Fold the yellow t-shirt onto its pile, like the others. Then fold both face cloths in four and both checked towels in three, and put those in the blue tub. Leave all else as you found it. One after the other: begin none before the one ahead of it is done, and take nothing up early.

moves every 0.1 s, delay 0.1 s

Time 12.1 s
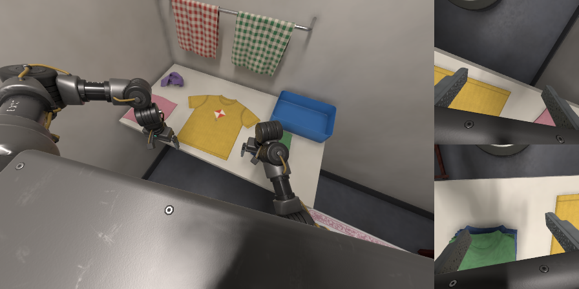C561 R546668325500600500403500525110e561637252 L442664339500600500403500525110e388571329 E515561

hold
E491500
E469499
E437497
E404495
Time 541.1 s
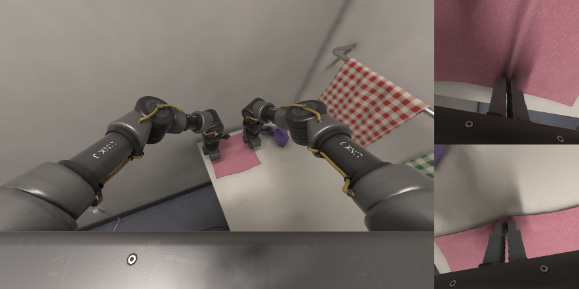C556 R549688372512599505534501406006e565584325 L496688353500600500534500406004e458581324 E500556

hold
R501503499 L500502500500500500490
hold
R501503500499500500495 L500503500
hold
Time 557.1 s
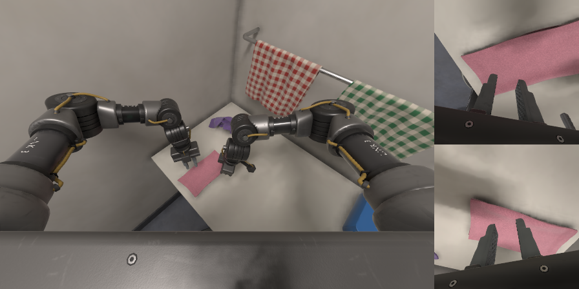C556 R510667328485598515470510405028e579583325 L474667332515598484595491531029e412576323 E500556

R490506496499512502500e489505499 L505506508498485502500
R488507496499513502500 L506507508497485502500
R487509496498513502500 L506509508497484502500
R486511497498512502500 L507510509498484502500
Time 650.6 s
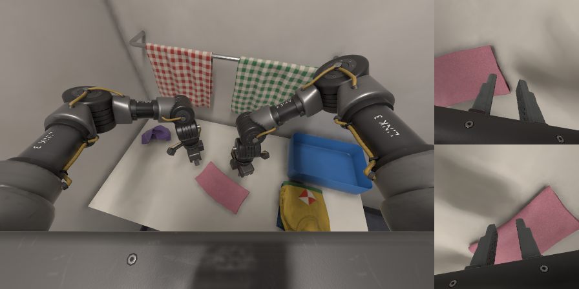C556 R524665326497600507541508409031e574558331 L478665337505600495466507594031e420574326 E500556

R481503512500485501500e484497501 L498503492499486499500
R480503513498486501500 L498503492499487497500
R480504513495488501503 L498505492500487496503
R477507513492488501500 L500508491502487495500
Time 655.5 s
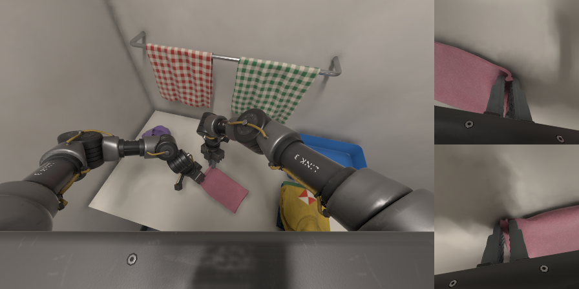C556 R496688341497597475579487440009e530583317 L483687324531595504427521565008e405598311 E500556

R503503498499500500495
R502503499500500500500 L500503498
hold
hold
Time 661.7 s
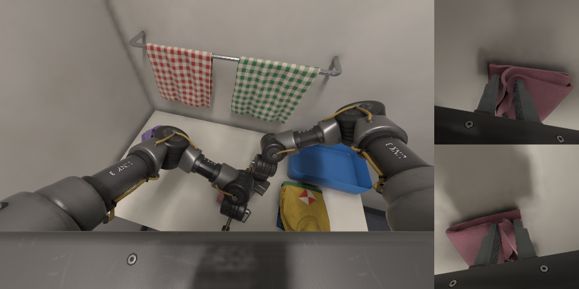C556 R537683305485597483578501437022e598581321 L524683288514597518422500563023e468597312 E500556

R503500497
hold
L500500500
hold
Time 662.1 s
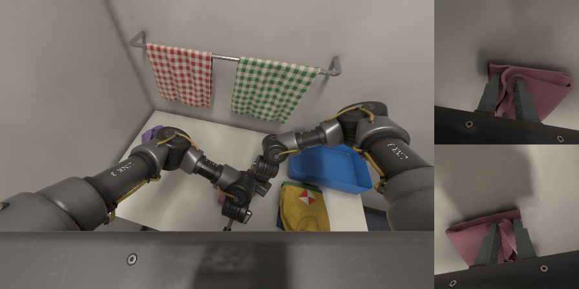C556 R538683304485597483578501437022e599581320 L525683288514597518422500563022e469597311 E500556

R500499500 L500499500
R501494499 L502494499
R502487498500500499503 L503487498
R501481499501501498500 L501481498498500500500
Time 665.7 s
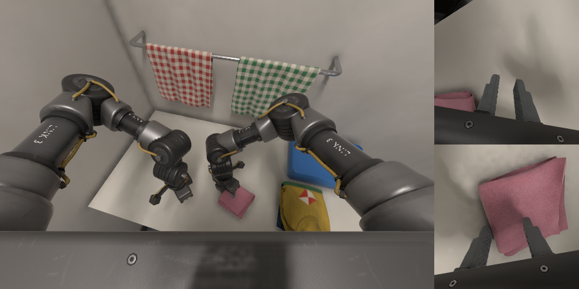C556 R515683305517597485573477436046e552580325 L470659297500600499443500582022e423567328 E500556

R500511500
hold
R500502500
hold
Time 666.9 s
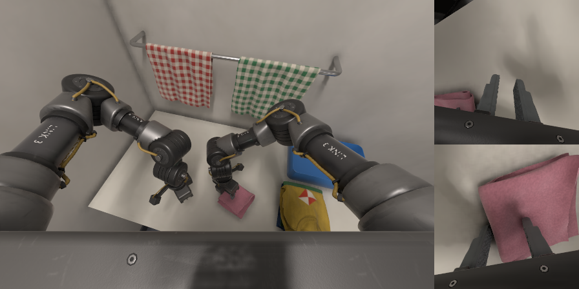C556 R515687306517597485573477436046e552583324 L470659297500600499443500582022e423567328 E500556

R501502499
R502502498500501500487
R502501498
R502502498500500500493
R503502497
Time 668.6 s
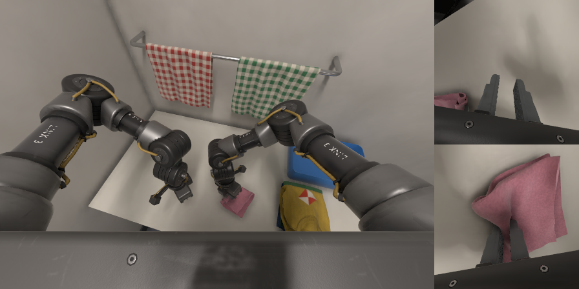C556 R518686303519597483572474436010e553583324 L470659297500600500443500582022e423567328 E500556

hold
R501503499
hold
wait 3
R502498499
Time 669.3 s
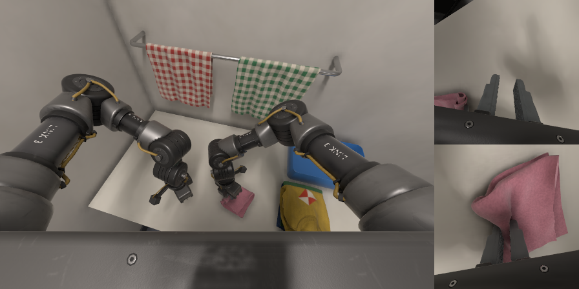C556 R519686302519597483572475435011e553583324 L470659297500600500443500582022e423567328 E500556

R502493499500500501500
R502488499501500502500
R502482499502499502500
R503478498502499502500
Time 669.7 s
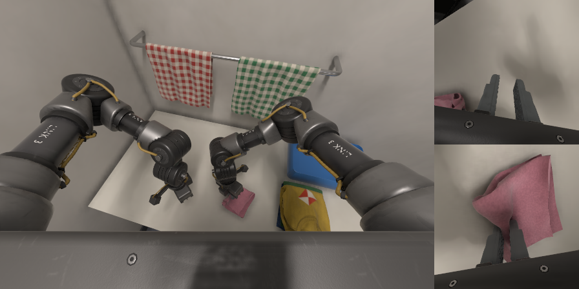C556 R519681302517597485573477436010e556580325 L470659297500600499443500582022e422567328 E500556

R503476497502500502500
R504477496502500503500
R505477495503500503500
R507477494503500503500
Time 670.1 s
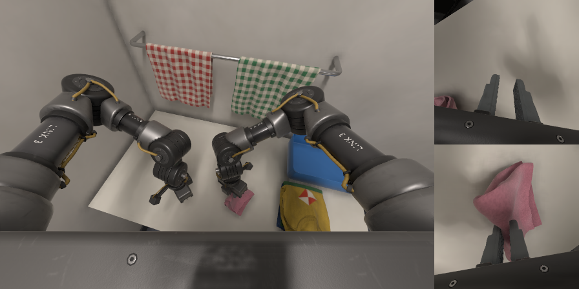C556 R521671300513599489574483435010e561573328 L470659297500600499443500582022e423567328 E500556

R508477493503500504500e512481505
R509477492502500504500e509476505
R509478492502500503500e505474505
R509480491502500503500e504478503
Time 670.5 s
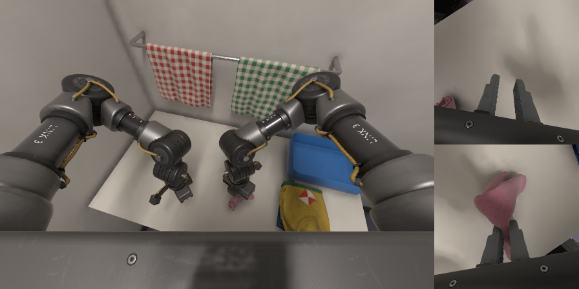C556 R525661297507599493575490434010e565564330 L470659297500600499443500582022e422567328 E500556

R509483492502500502500
R507486493502500502500
R506491495
R503495498501500501500
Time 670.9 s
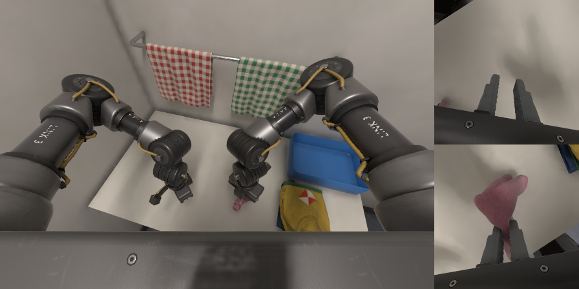C556 R528655294505600496575494434010e567559331 L470659297500600499443500582022e422567328 E500556

hold
hold
hold
hold
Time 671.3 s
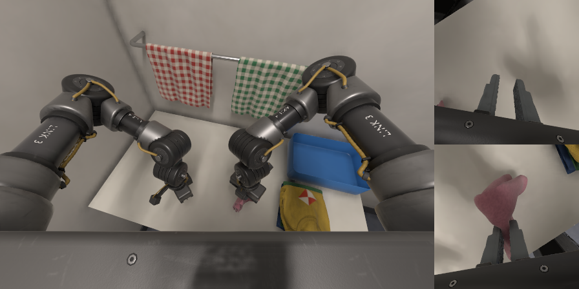C556 R528654294504600496575494434010e567558331 L470659297500600499443500582022e423567328 E500556

hold
hold
hold
hold
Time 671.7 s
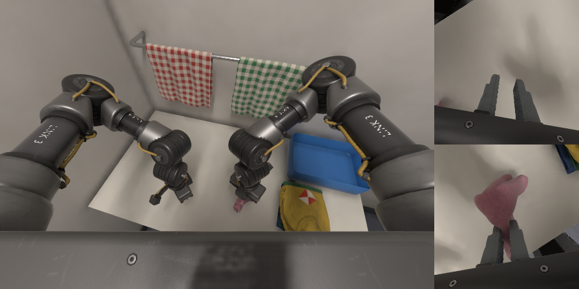C556 R528654294504600496575494434010e567558331 L470659297500600499443500582022e423567328 E500556

hold
R504495501500499500500
R508489502501498501500
R512482504501497501500
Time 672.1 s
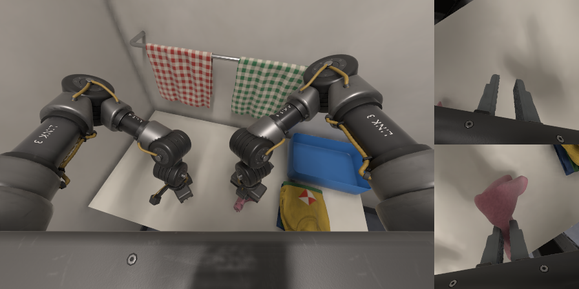C556 R530652295504600497576495435010e570556331 L470659297500600499443500582022e423567328 E500556

R516477506501496501500
R520474507501495501500
R522473507502494501500
R524475508502494501500
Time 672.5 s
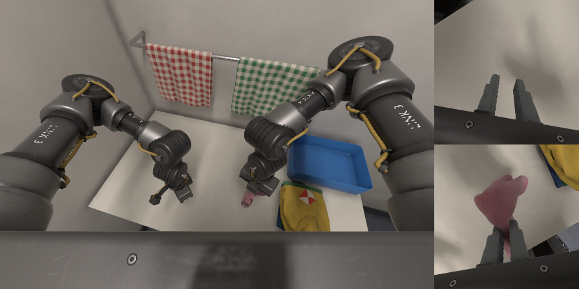C556 R538641298502600499580498440010e580546331 L470659297500600499443500582022e423567328 E500556

R524479508501495501500
R525484508501495501500
R526488508502495501500
R527492508501495500500e535488487
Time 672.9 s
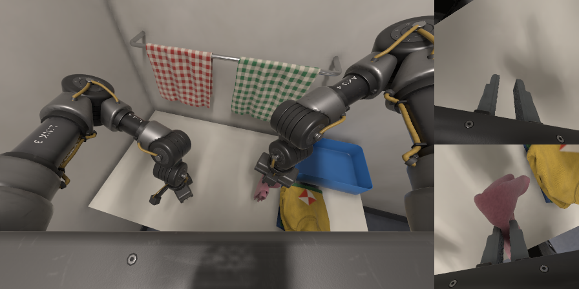C556 R549634301500600501584501446010e596538326 L470659297500600499443500582022e422567328 E500556

R528493508501496499500e533486486
R530493508501497499500e536487483
R531494508500497500500e538492479
R532495508500496500500
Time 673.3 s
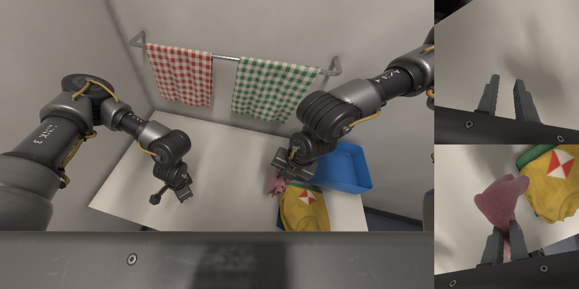C556 R562631305501600502587500451010e613533319 L470659297500600499443500582022e423567328 E500556

R533496508501496499500
R534496509501496499500
R534495509501497499500
R535496508501497499500
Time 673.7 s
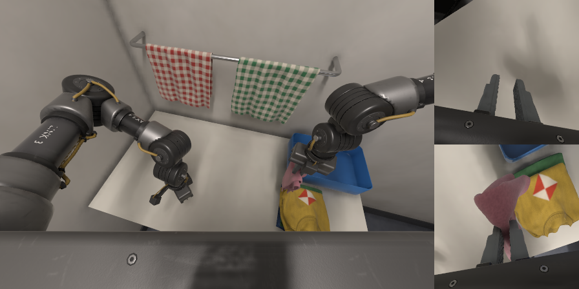C556 R576629309501600503589500455010e630533307 L470659297500600499443500582022e422568328 E500556

R535497508501496500500
R534497509500496500500
R535498510500497499500
R534498510501497499500e520501472
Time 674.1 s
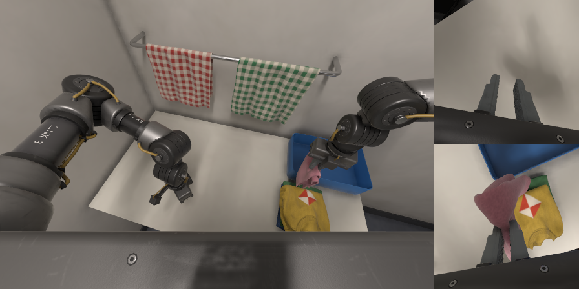C556 R591628313501600504591500460010e643535293 L470659297500600499443500582022e422568328 E500556

R533498510501496499500e520501472 L499500500
R533499510501496499500e517504474
R533500509501497499500e516505475
R533500510501497499500e512505479
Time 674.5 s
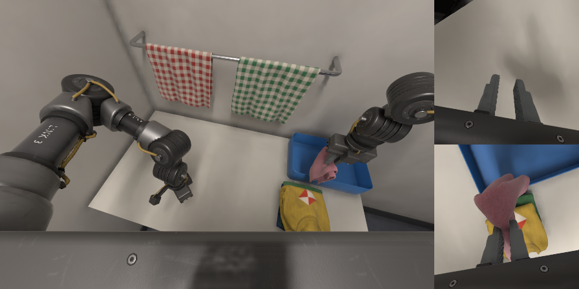C556 R606628317502600505593500464010e651536281 L470659297500600499443500582022e422567328 E500556

R533500511e510505482
R532501511500498500500e508505484
R532501511500497500500e507502485
R532501511501497499500e504503490
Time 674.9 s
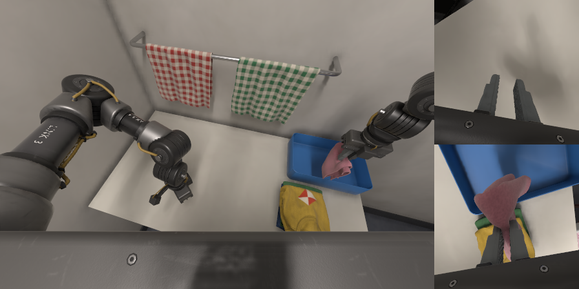C556 R620628322501600505594501467010e654538274 L469659297500600499443500582022e422567328 E500556

R532501511501498499500
R532503511501498499500
R532503512501498499500
R531503512500497499500
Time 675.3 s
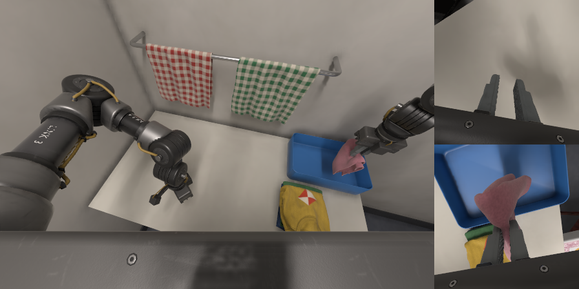C556 R634629327502600506595500470010e656540271 L469659297500600499443500582022e422568328 E500556

R531503512500497499500
R529503512501498499500
R526503511501498499500
R520503508
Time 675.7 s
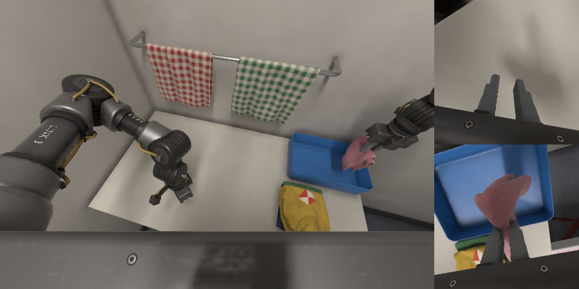C556 R647631332502600506596500473010e656541272 L470659297500600499443500582022e422568328 E500556

R514502505
R507500503501499500500
hold
hold
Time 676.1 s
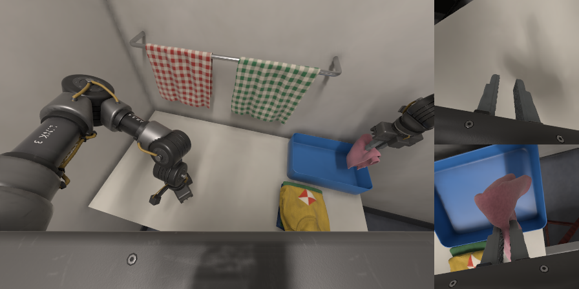C556 R651632334502600507596500474010e655541272 L470659297500600499443500582022e422568328 E500556

hold
hold
hold
hold
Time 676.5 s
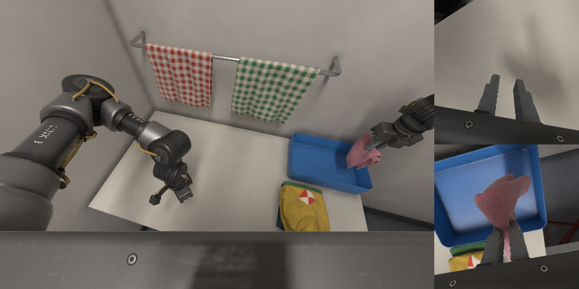C556 R651632334502600507596500474010e655541272 L470659297500600499443500582022e422568328 E500556

hold
hold
hold
hold
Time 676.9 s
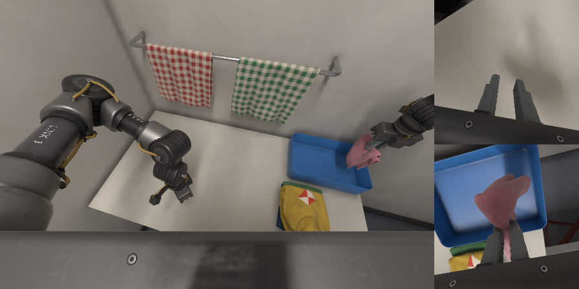C556 R651631334502600507596500474010e655541272 L470659297500600499443500582022e422568328 E500556

R501504501
R503508501499499500500
R505513502
R506517502500500500500
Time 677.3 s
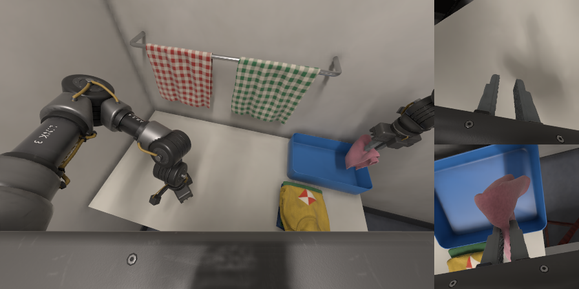C556 R652635334502600506597500474010e655542274 L470659297500600499443500582022e422568328 E500556

R508519502
R510520501
R511520499500500499500e498513504
R512521498500500498500e499515502
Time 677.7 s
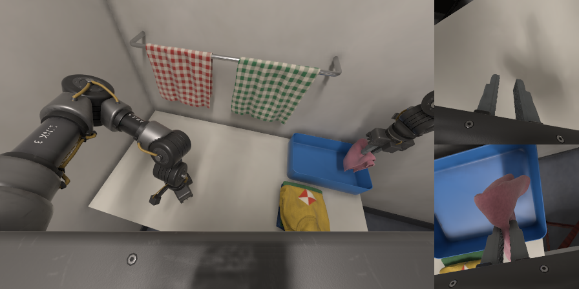C556 R656643335502600506596499473010e654546276 L469659297500600499443500582022e422567328 E500556

R514520497499499497500e499513504
R516519497499499496500e498509506
R512519498499500495500
R506519498499500494500
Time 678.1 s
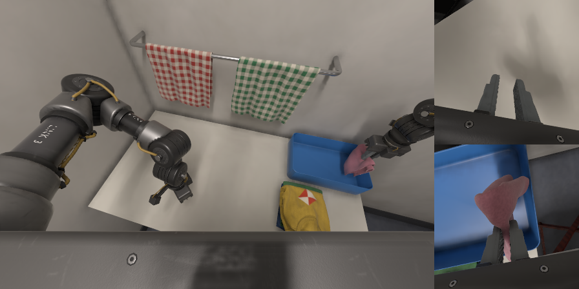C556 R662652334507600504596494473010e653551278 L469659297500600500443500582022e422567328 E500556

R498520500499499494500
R491521502499499493500
R487520504498500493500
R486519504498500494500e490515515
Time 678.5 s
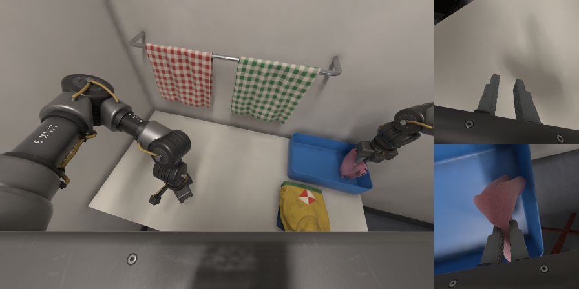C556 R659661334517599502595485474010e649555284 L469659297500600499443500582022e422567328 E500556

R486518504499500495500
R485518503499500496500
R484517504499500496500
R483516505499500496500
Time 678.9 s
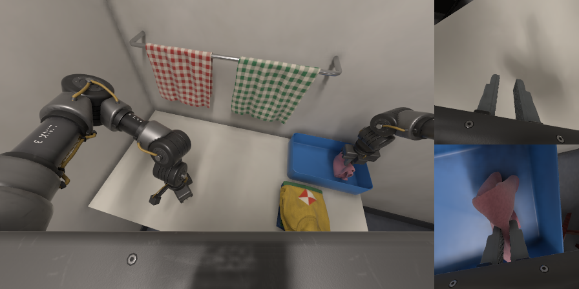C556 R653669336523597500594478474010e645561290 L469659297500600500443500582022e422567328 E500556

R483516505499500497500
R482516505
R482515505500500498500
R483514505
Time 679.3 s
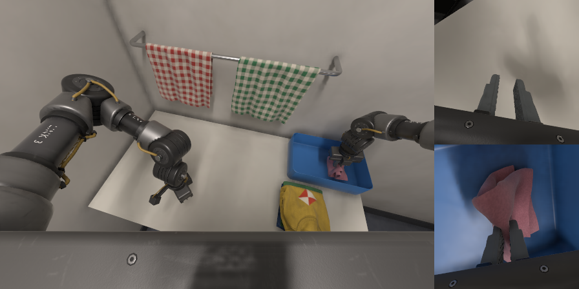C556 R645676338526597500593475474010e639566296 L470659297500600499443500582022e422567328 E500556

R483513504
R485511504
R488509503
R491506503500500499500
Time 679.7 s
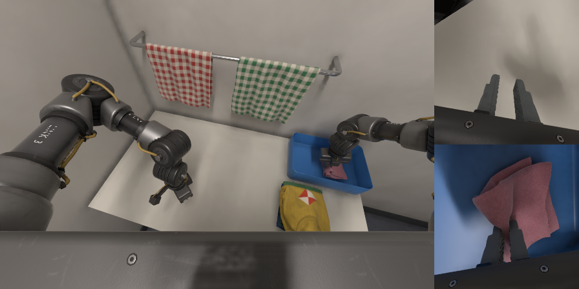C556 R639681340526597500593475474010e635570300 L470659297500600499443500582022e422567328 E500556

hold
hold
R500500499
hold
R500500500499500500536
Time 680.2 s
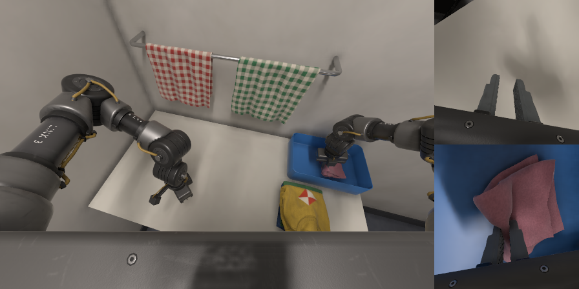C556 R638682340527596500593474474010e634571301 L470659297500600499443500582022e422567328 E500556

R499500500
R497500501
R496499501
R496499501
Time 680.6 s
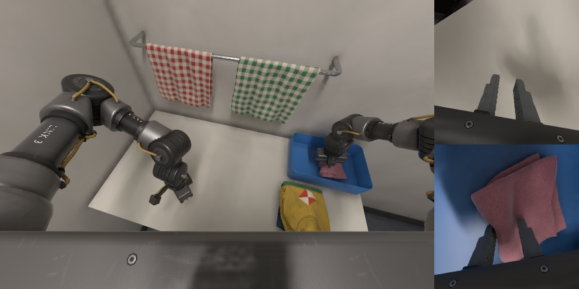C556 R637682341527596499593474474046e633571301 L470659297500600499443500582022e422567328 E500556

R496499501
R496500501
R497499501
R497499501
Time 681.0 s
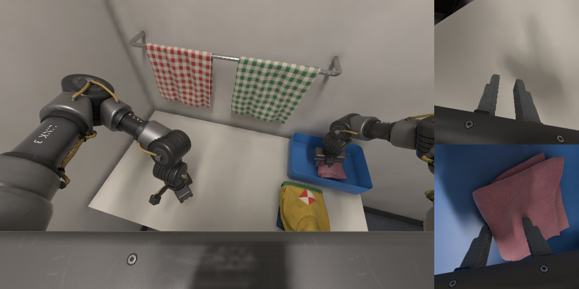C556 R635682341527596499593474474046e633571302 L470659297500600499443500582022e422567328 E500556

R496499501
R496500500
R498500500
hold
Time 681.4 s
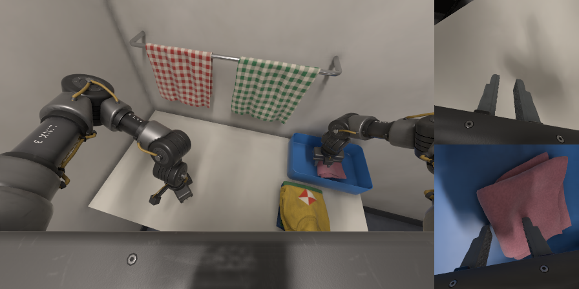C556 R634682341527596499593474474046e632571302 L470659297500600499443500582022e422567328 E500556

hold
R499495500
R497489501501500501500
R496483501501500502500
R497479501501500502500
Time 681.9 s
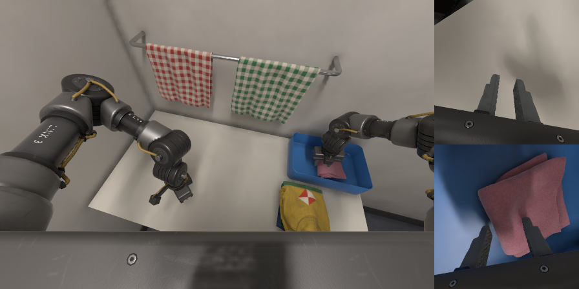C556 R633679342526597500593475474046e634569301 L470659297500600499443500582022e422567328 E500556

R498475501502500502500
R500473501502500503497
R501472501502499504500
R503472502503499504500
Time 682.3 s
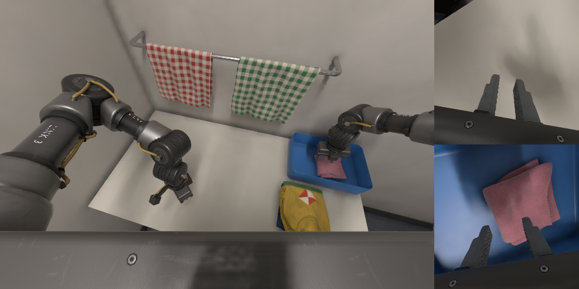C556 R633668342522598502594479474046e640561297 L470659297500600499443500582022e422567328 E500556

R505473503503500504497e512482488
R506473503503500504497
R508473504503500503500
R510474504503500503500
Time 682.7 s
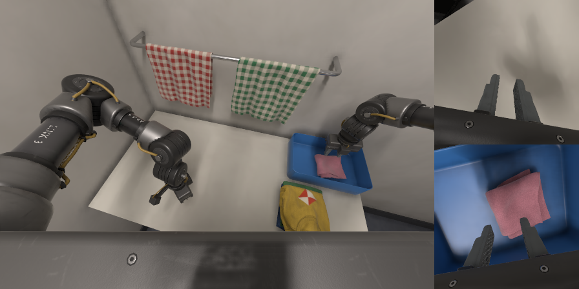C556 R635656343516598507595486474040e645555291 L470659297500600499443500582022e422568328 E500556

R511476504502500504500
R512479503502500503500
R510483503502500502500
R507488502501500502500
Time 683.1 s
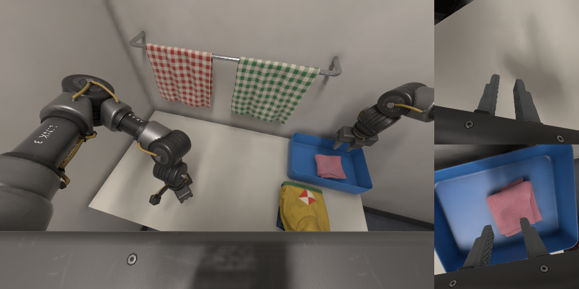C556 R640646345512599511596491473040e649551285 L469659297500600499443500582022e422568328 E500556

hold
R501498500
hold
hold
R497503501500500500497
